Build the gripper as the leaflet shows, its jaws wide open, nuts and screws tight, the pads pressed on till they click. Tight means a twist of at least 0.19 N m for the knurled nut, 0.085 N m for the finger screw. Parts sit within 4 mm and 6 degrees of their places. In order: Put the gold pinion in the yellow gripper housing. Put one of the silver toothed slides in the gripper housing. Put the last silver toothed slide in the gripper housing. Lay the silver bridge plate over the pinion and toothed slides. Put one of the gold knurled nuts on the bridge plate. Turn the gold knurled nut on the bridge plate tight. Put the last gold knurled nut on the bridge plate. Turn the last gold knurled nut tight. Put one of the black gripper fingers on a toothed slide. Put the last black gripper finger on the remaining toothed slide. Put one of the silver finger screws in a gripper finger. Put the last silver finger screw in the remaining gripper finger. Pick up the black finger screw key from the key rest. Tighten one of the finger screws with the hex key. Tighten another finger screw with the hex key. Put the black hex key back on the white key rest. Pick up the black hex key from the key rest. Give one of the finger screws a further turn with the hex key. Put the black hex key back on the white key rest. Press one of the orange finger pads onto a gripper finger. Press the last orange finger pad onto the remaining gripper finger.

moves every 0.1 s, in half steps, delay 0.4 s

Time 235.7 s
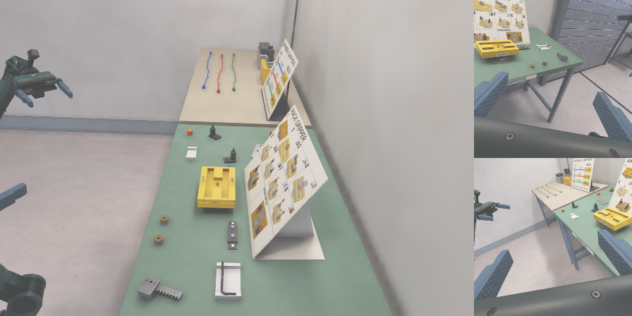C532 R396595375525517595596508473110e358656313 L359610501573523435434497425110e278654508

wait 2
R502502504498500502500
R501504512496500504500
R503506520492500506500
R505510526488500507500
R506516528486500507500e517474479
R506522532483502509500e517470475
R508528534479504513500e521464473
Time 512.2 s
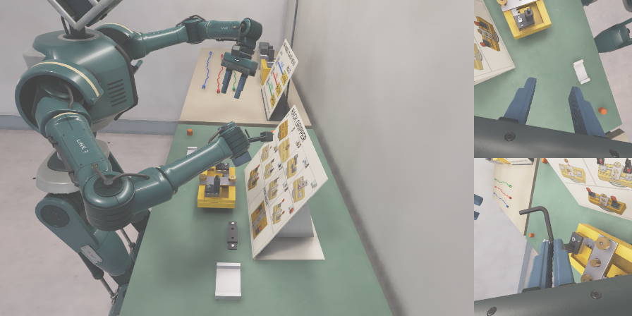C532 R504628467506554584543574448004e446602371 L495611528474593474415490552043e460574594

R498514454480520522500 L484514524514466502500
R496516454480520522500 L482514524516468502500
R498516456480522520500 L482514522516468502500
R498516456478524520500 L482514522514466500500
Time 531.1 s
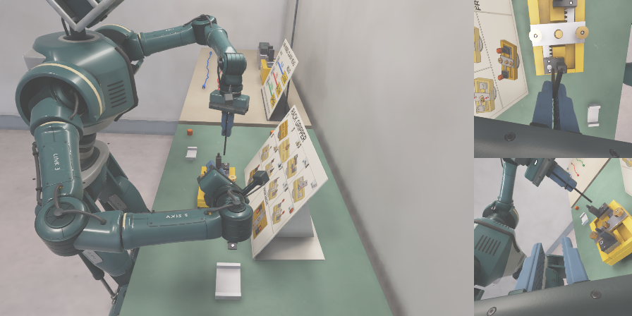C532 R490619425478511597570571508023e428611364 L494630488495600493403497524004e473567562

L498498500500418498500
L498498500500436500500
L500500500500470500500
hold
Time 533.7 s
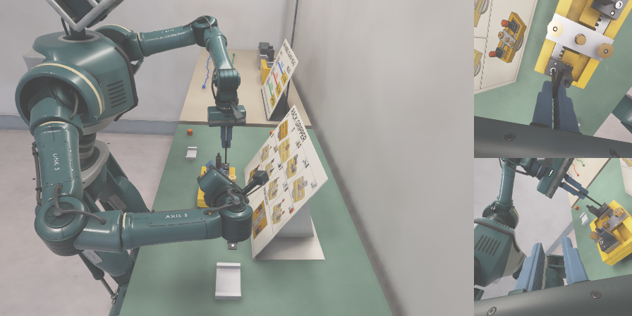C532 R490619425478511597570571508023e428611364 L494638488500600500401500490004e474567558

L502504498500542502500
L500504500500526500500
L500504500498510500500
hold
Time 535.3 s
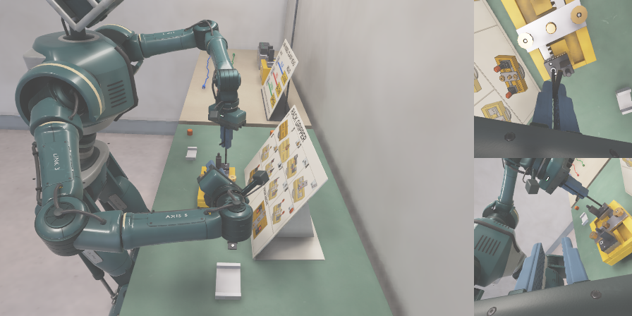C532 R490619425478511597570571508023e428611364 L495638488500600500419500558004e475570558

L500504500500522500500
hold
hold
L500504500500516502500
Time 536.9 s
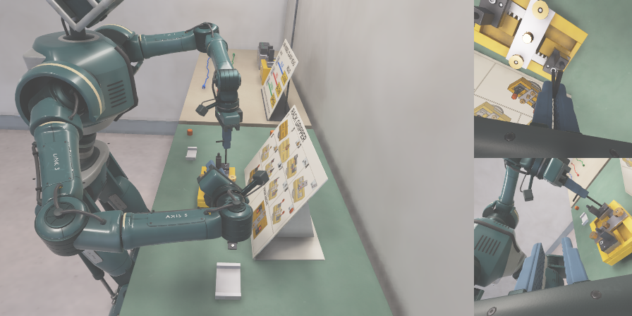C532 R490619425478511597570571508023e428611364 L495638487500600500476500597004e475572559

hold
hold
L500504500500516502500
L500504500500532502500
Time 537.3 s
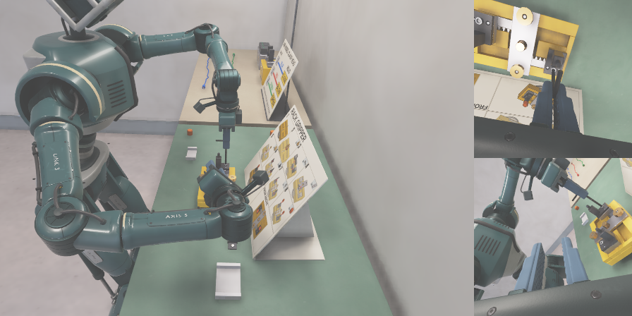C532 R490619425478511597570571508023e428611364 L495638487500600500495500600004e475573558

L500504500500536500500
L500504500500534500500
L500504500500522500500
hold
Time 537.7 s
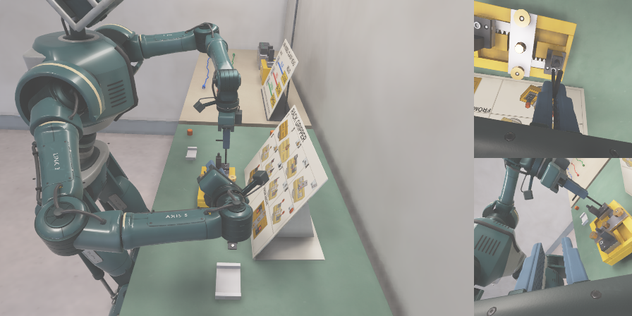C532 R490619425478511597570571508023e428611364 L495638487500600500507500600004e475573558

hold
L502504500500516502500
L502504498500532502500
L500504498500538500500
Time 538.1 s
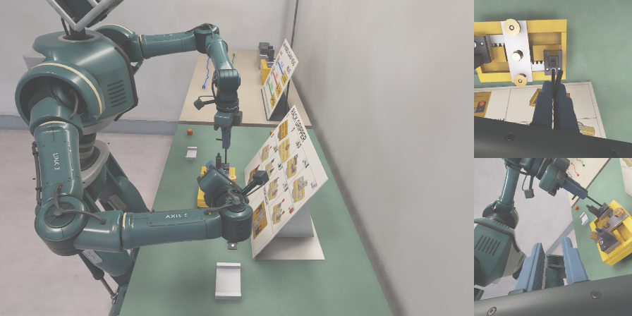C532 R490619425478511597570571508023e428611364 L495638487500600500523500597004e475573559

L500504500500536500500
L500504500498522500500
hold
hold
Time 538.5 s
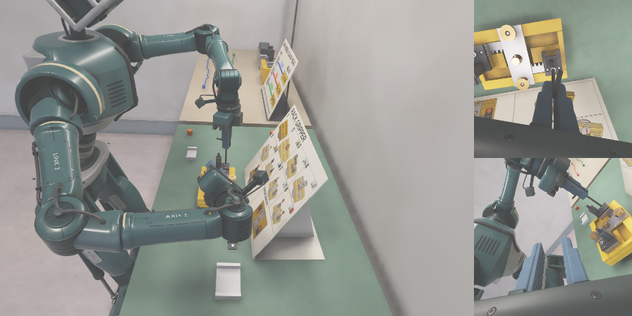C532 R490619425478511597570571508023e428611364 L495638487500600501541500591004e475574558

L500504498500518500500
L500504498500536500500
L500504498500542500500
L500504498500538500500
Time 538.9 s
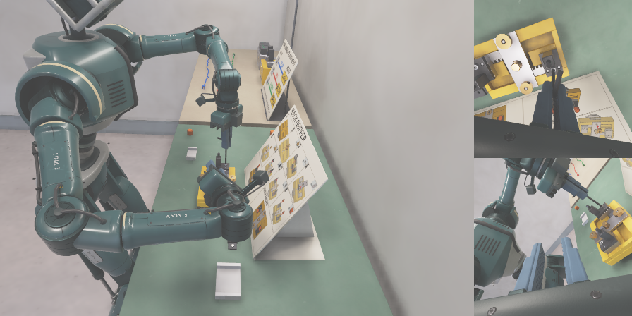C532 R490619425478511597570571508023e428611364 L495638487500600500550500587004e475574559

L500504498500524500500
hold
hold
L502504500498518500500
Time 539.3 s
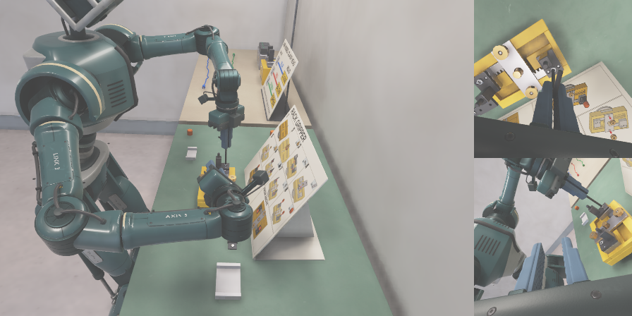C532 R490619425478511597570571508023e428611364 L495638487500600500569500572004e475574559

L500504500498536502500
L500504498500542502500
L500504498500540500500
L500504498500526500500
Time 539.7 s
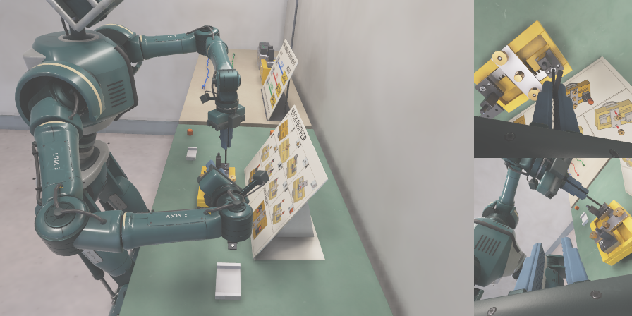C532 R490619425478511597570571508023e428611364 L495638487500600501575499566004e475575558

hold
hold
hold
L500502498
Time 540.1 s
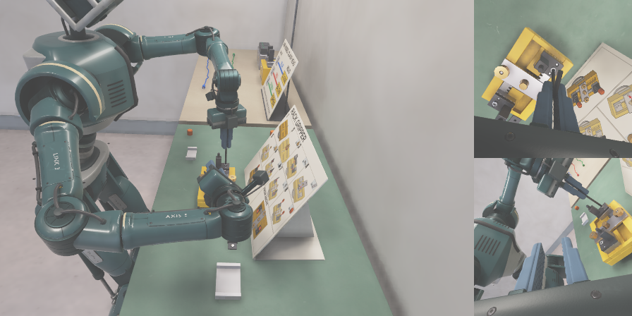C532 R490619425478511597570571508023e428611364 L495638487500600501591500542004e475575559

L500496498
L500488498498494500500
L500486500498460498500e498486502
L500492500498422498500e498484500
L500500500500406498500e498488500
L502500502500402500500
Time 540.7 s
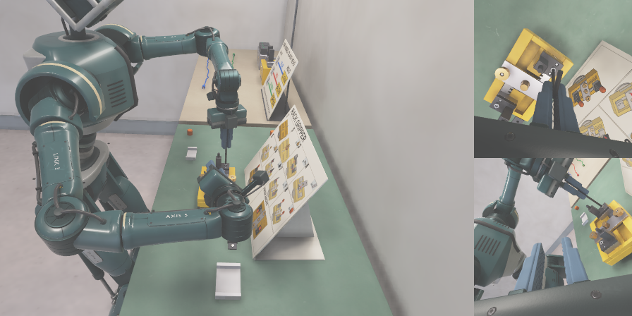C532 R490619425478511597570571508023e428611364 L495638487500600501591500541004e475575559

L502500502498402500500
L500500502498410498500
L500504500500444498500
L500508500500480500500
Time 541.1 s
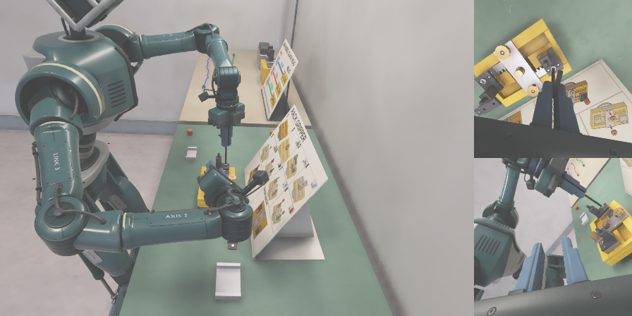C532 R490619425478511597570571508023e428611364 L495636487500600500561500579004e475573559

L500512500
L500510500
L500506500
hold
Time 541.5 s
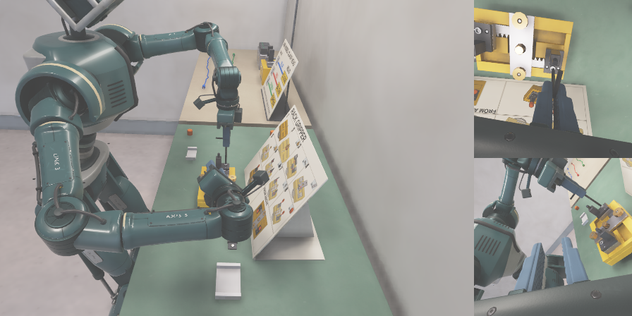C532 R490619425478511597570571508023e428611364 L495637487500600500504500600004e475572559

hold
L500504500500512500500
L500504500500524500500
L500504500500530500500
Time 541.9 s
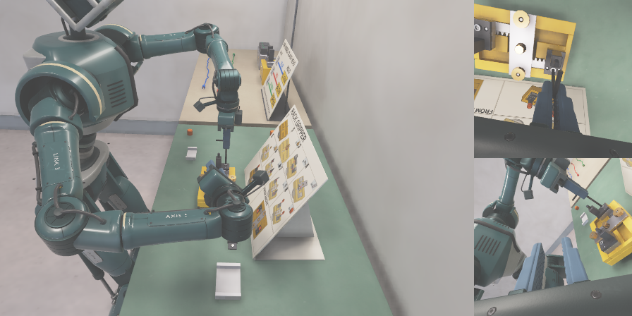C532 R490619425478511597570571508023e428611364 L495638487500600500503500600004e475573559

L500504500502528500500
L500504500502518500500
hold
L500504500500502500500
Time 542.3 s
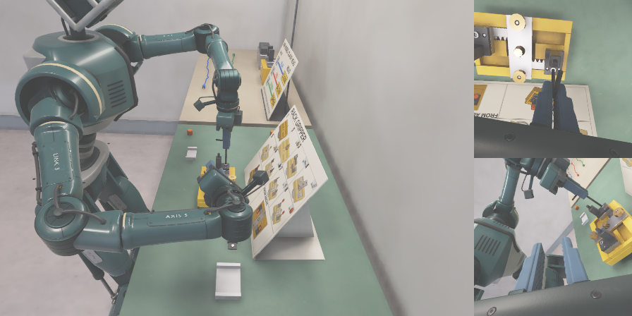C532 R490619425478511597570571508023e428611364 L495638487500600500517500598004e475573559

hold
L500504500500504500500
L500504500500516500500
L500504500500530500500
L500504500500536500500
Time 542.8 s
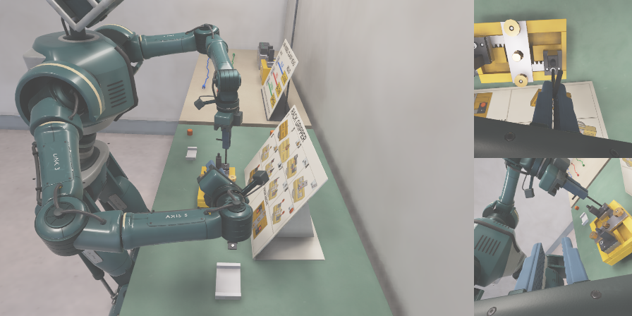C532 R490619425478511597570571508023e428611364 L495638487500600500524500597004e475573558

L500504500500536500500
L500504500500524500500
hold
hold
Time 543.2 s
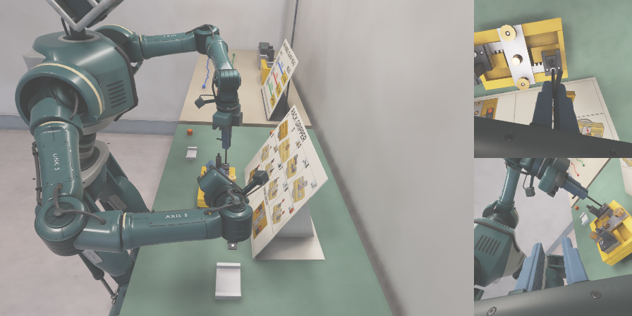C532 R490619425478511597570571508023e428611364 L495638487500600500538500592004e475574559

L500504500500522500500e500496498
L500504500500540502500
L500504500502548502500
L498504498502546500500
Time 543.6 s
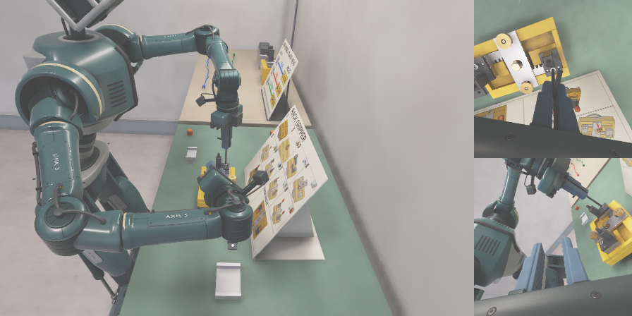C532 R490619425478511597570571508023e428611364 L495638487500600500550500587004e475574559

L498504498500530500500
hold
hold
L500504500500488500500
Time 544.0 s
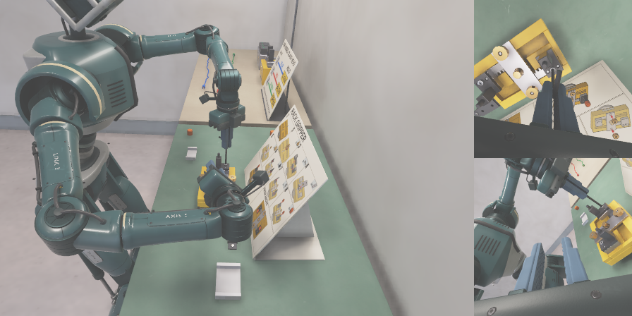C532 R490619425478511597570571508023e428611364 L495638487500600500574500567004e475574559

L500502500500478500500
L500500500500484500500
L500494500500494500500
L500490500
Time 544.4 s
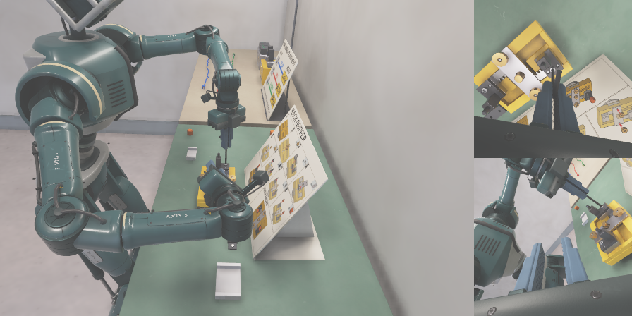C532 R490619425478511597570571508023e428611364 L495638487500600500574500567004e475574559

L500488500500498500500
L498484498496494504500
L498480498492488506500
L500472498488482510500
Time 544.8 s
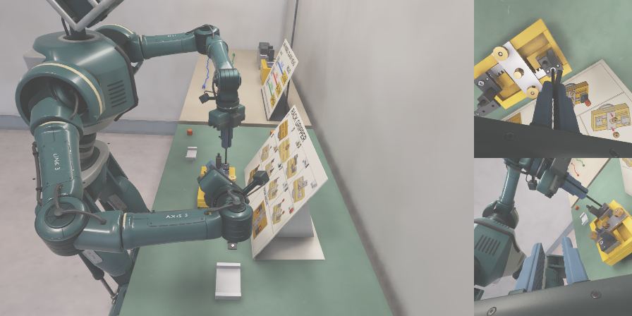C532 R490619425478511597570571508023e428611364 L495638487500600500569500572004e475574559

L498462498486478514500
L500458500486476516500
L502458502486474518500
L502458504486474518500
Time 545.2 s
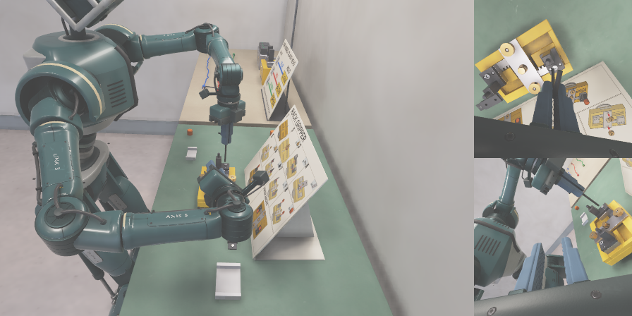C532 R490619425478511597570571508023e428611364 L494634487497600496564505577004e475573560

L504458506486474520500
L508458508486474520500
L508460510488474522500
L510462512490476522500
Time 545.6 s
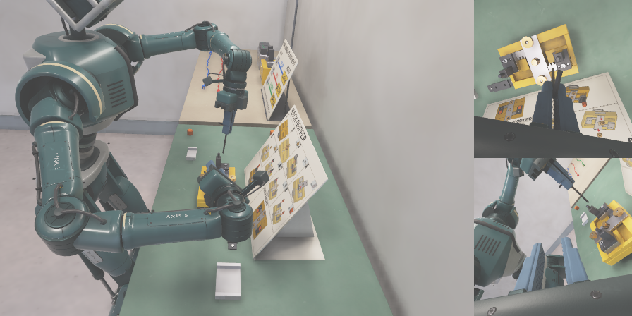C532 R490619425478511597570571508023e428611364 L495624487486598483547521586004e474573565

L514464516490476522500e494496516
L516468518490476524500
R500500504 L518472522490476524500
R504500520 L520476526492476526500
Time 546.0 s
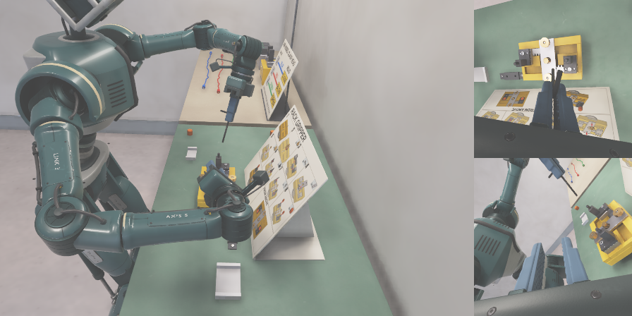C532 R490619425478511597570571508023e428611364 L497614490474591469522537590004e472573570

R510500542 L522482528492478526500
R519498566 L524490528492478526500
R523500586 L524498528494480526500
R523500596e542518532 L522508526494480528500
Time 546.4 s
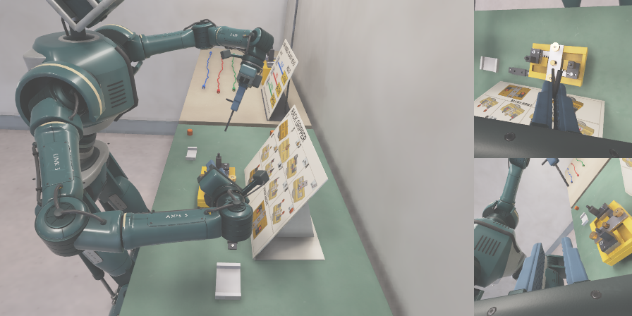C532 R490619426478511597570571508023e428611364 L500608494466584458501545589004e471573573

R525498598e544518536 L518520522494480528500
R525498598e548518540 L512528516496482528500
R525500598 L506534508496484528500
R525500598 L500528500496488522500
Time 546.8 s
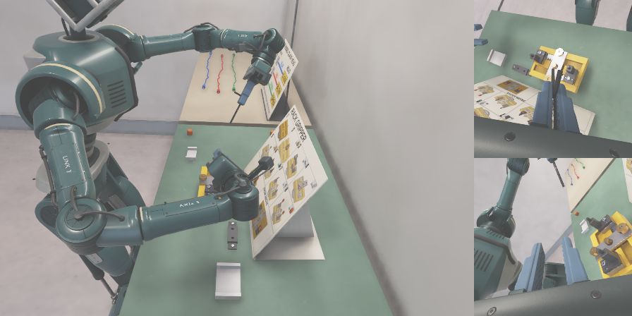C532 R495619445478511597570571508023e436616370 L506606501456571446474548584004e471578575

R523500598 L498520496498492516500
R521500598 L498510498
R519500592 L498504498500498502500
R511500574 L500500500
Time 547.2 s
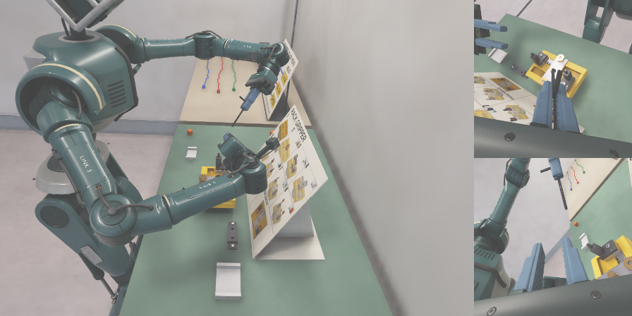C532 R501619467478511597570571508023e447620381 L507613503449560438455543578004e471585575

R506502552
R504502526
hold
R500500500
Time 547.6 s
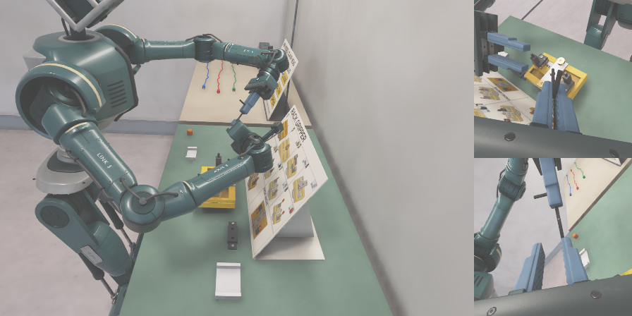C532 R505619487478511597570571508023e455622392 L507614503449558436451542577004e471586575

hold
R500502502
R500508514
R500514530500498500500
R498512538
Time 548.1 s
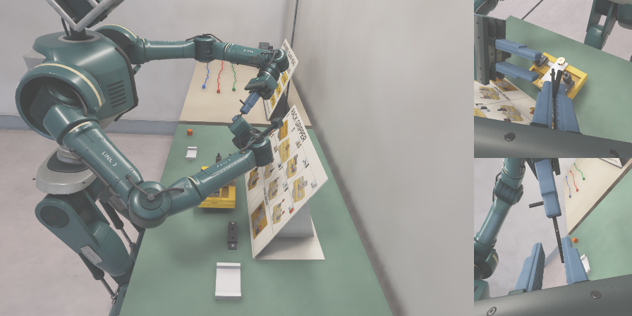C532 R505619490478511597570571508023e457623394 L507614503449558437452542577004e471586575

R496506536
R496502522
hold
hold
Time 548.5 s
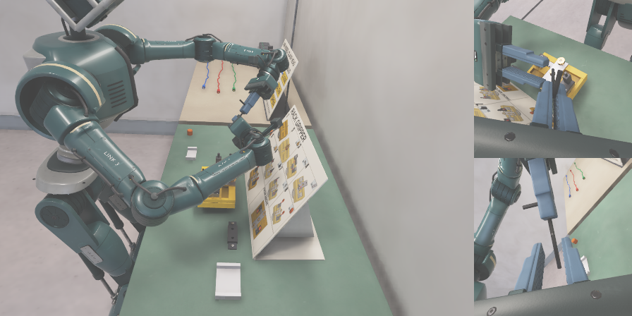C532 R505621494477511597570571509023e457624397 L507614503449558437452542577004e471586575

R500500498500500500477
hold
R500500500
hold
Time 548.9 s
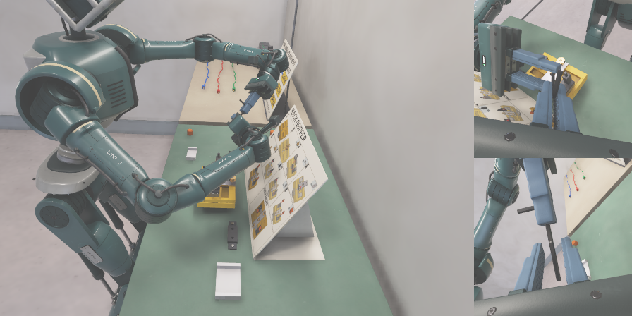C532 R505621498477511597570571508023e459624400 L507614503449558437452542577004e471586575

hold
hold
hold
hold
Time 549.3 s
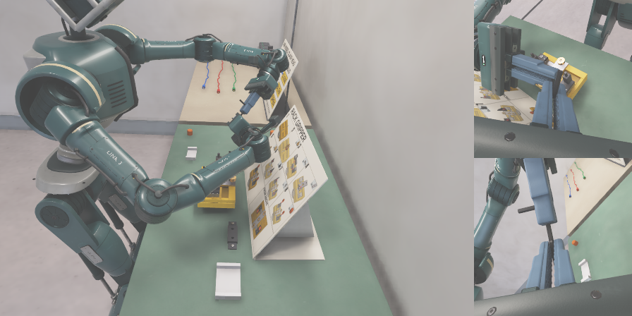C532 R505621498477511597570571509005e459624399 L507614503449558437452542577004e471586575

L500498500500500500522
hold
hold
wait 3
L506494506
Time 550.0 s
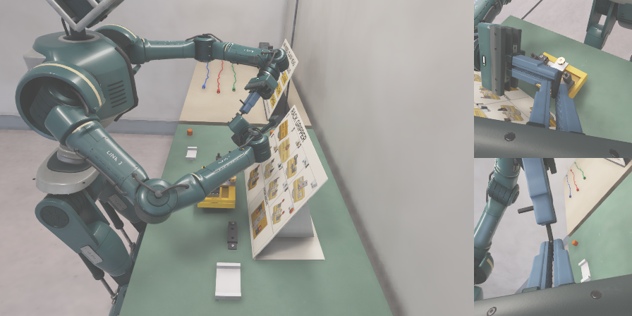C532 R505621498477511597570571508004e459624400 L507614503449558437452542577018e471586575

L516482520
L514476534504496502500
L502480550510490504500
R500500496496500502500 L486488562516484504500e472474558
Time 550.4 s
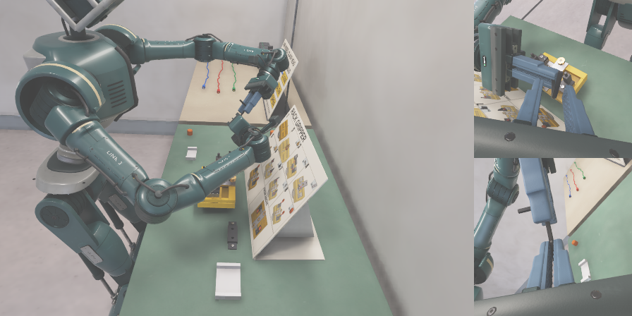C532 R505621498477511597570571508004e459624400 L507614503449558437452542577026e471586575

R500502486490500508500 L469500568522478504500e459478576
R500504474484502514500 L459508568524474506517e445486584
R500504464478504518500 L455514566522472506500
R498506458472504522500 L453518564522472506500
